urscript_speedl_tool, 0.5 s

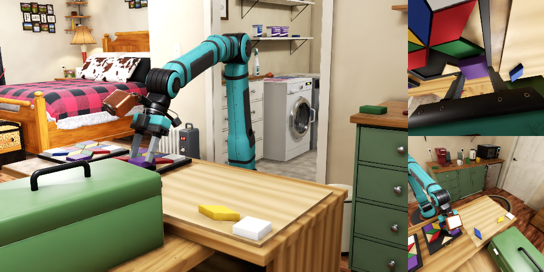R -184 306 1123, -28 88 -38, 80 0 -60, 53. Camera 1250, 0 22 98, 100 2 0

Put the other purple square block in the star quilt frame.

speedl(in_tool([0.012, 0.000, 0.021, -0.02, 0.01, -0.01]), a=5)
rq_move(154)
